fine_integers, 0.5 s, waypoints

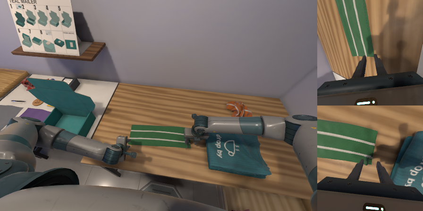R 470 -141 856, 4 0 -100, 11 -99 0, 50. L 393 263 851, 52 6 -85, -85 -7 -52, 30. Base. Head 10 52. Camera 129 14 1650, 60 11 -79, 17 -98 0
46958,-14054,85630,31361,1720,589,5033,39320,26313,85082,-19729,18146,-4977,2989,0,0,0,1739,9093

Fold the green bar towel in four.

46957,-13879,89237,31364,1744,612,5433,39143,26234,89360,-19757,19743,-3602,3389,3,-2,-2,1738,9080
